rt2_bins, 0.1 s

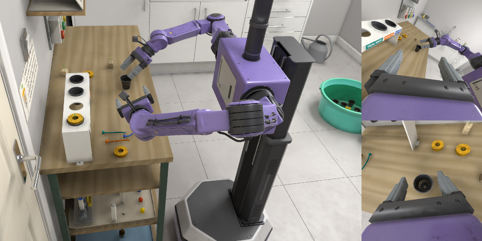R 491 -341 90, 73 27 -63, 35 -94 0, 77. L 493 56 228, 11 -98 -16, -92 -16 37, 94. Base. Camera 556 1084 961, -18 -76 -63, -98 17 8

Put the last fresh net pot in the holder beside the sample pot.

0 129 129 124 128 128 128 70 128 128 128 128 128 128 0 128 128 128
